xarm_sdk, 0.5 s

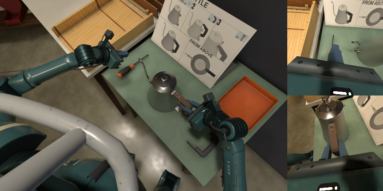R 437 -80 122, 32 72 -61, 92 -40 0, 22. L 545 238 160, 67 -24 -70, -48 -86 -16, 0. Base. Camera 181 -96 782, 32 26 -91, 42 -90 -11
right.set_servo_cartesian([436.6, -80.1, 122.2, 179.7, -52.4, 66.5])
right.set_gripper_position(166)
left.set_servo_cartesian([544.7, 238.2, 160.0, -167.3, -44.0, -37.8])
left.set_gripper_position(0)
base.move(0.0, 0.0, 0.0)

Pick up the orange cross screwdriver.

right.set_servo_cartesian([436.6, -80.2, 122.2, 179.7, -52.3, 66.6])
right.set_gripper_position(0)
left.set_servo_cartesian([517.9, 270.1, 119.3, -172.9, -49.4, -31.9])
left.set_gripper_position(367)
base.move(-0.1, 0.1, 0.0)
